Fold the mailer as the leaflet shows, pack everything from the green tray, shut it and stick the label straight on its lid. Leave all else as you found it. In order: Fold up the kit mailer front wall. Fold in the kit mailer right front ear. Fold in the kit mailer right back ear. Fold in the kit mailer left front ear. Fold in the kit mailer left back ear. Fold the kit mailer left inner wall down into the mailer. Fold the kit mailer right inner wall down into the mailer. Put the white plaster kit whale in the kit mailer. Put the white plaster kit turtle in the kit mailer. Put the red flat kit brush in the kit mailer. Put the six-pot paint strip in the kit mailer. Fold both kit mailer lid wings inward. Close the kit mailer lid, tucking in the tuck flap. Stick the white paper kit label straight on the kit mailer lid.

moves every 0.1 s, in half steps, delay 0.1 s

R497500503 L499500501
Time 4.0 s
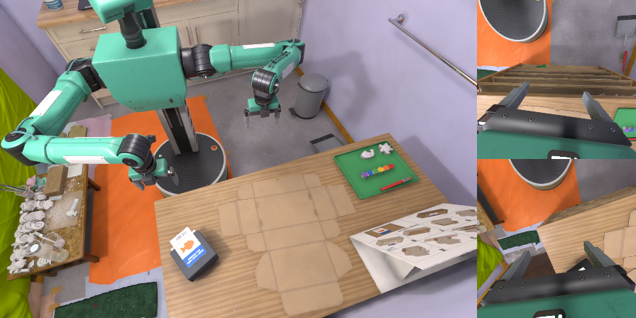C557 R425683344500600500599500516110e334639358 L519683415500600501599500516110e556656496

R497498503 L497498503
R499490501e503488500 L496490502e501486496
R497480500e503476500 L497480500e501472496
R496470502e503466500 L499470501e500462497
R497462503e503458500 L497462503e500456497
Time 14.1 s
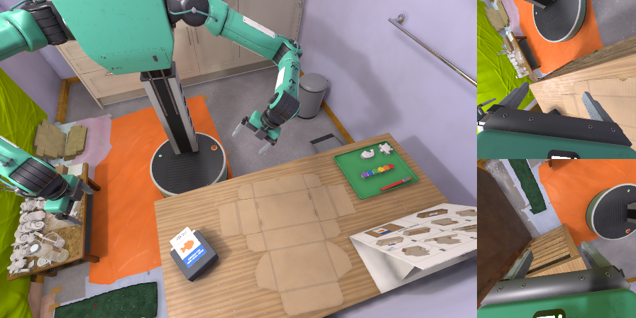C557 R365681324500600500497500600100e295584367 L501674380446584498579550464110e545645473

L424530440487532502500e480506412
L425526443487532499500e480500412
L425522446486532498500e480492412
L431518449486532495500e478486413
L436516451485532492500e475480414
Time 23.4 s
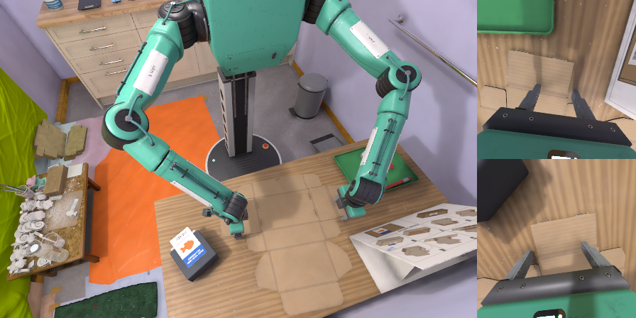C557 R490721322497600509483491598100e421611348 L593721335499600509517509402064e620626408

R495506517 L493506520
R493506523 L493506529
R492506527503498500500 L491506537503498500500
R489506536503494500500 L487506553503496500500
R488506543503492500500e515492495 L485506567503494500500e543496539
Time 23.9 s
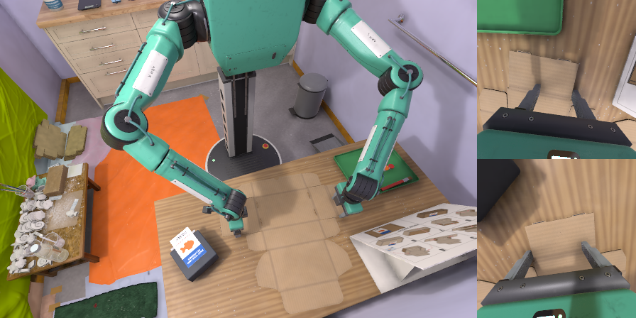C557 R489723325498600507482493598101e419611349 L592722339499600507518507402065e624626411

R488504546504492501500 L484506572504494501500e543494541
R488504546504494501500 L484506572504494501500
R488506546506494500500e506510500 L484506572504492501500
R487506545506492500500e500522503 L483506570503492500500
R488506546504492501500e504518501 L483506570504494498500
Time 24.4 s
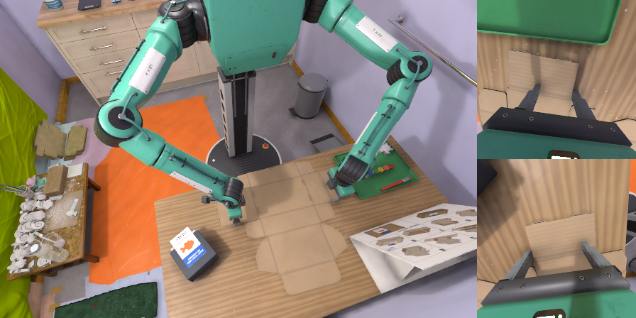C557 R487723336497600506476493597101e415610350 L589722356498600507524507403065e634624419

R490506544504492501500 L484506569506494500500
R491506537 L486506557504494501500
R493504529506496500500 L488506543504496501500
R494506519 L493506526
hold
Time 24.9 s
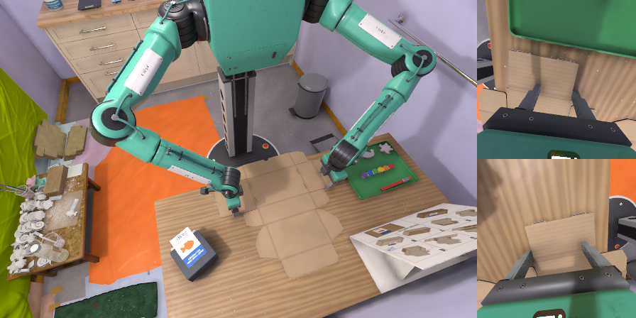C557 R485722345497600506471493596101e411611351 L586722371498600507529507405064e639623426

R496506504504498501500
hold
R497504506504500501508 L497506506503500500460
R499502501503500500500 L499502501503500500460
R498496496501500499500 L500496497501500501460
R500482494 L500478492500500500465
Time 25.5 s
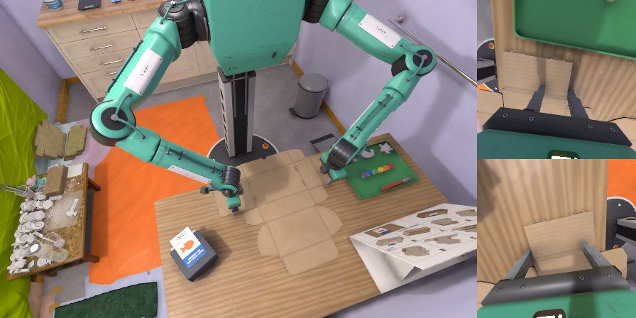C557 R485722345497600507471493595100e411611351 L586722372498600507529507405035e640623427

R504468496498502496500 L499462489499496501500
R522466512495508482500 L499460486504480514500
R542472535494514465500e488498505 L500464482510462528500e526492534
R560484556492522449500 L500472479515448537500
R573494568492526440500 L499476475515438543500
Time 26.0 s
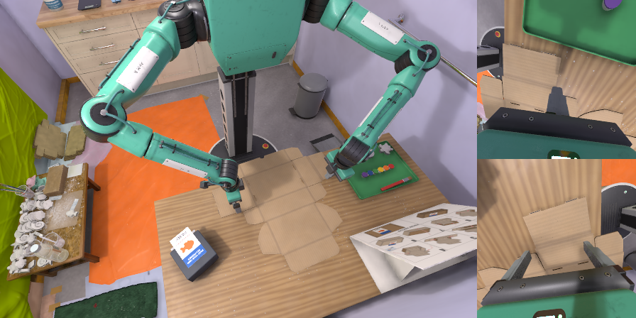C557 R491715348511599503476499597109e405609353 L587714369486599509542514410000e642621429

R575496569494526438500 L500482476515438543500
R570496565492524440500 L502484477515442540500
R564498563493524442500e482620553 L500486479514444539500
R563498562493524445500e495626560 L499486480514446539500
R564498560490522445500e507634570 L499486480512448538500
